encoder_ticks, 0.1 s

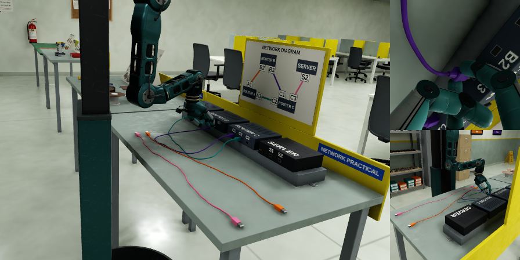R joints -26 -12 119 0 -108 11, 375 122 928, 62 16 -77, 74 20 64, 24, tips 0 30 106, 14 8 156, -13 8 156. Torso joints 812. Base. Camera -152 -1222 1369, 31 90 -30, 95 -31 7
1753,1917,3403,2046,825,2172,24,0,30,106,14,8,156,-13,8,156,812,0,0,2048

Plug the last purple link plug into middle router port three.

1762,1936,3388,2044,820,2164,9,0,30,106,4,2,151,-4,2,152,812,0,0,2048
